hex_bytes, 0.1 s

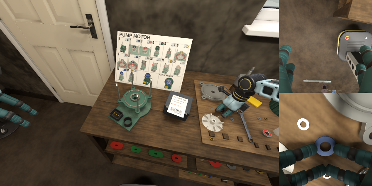R 441 552 344, 0 100 0, 88 0 48, 21, tips 19 -19 109, 19 19 109, -19 6 108, -19 -6 108. L -391 318 185, 0 100 0, 100 0 -3, 112, tips 19 66 131, 19 -66 131, -19 -66 131, -19 66 131. Base. Head 2 48. Camera 558, 0 75 66, 100 0 0

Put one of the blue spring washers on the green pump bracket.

84C79C7AD8008017C0F04800800800800800800800800800800800800800800800800800800000800800800800800800800800800800800800800800800800800
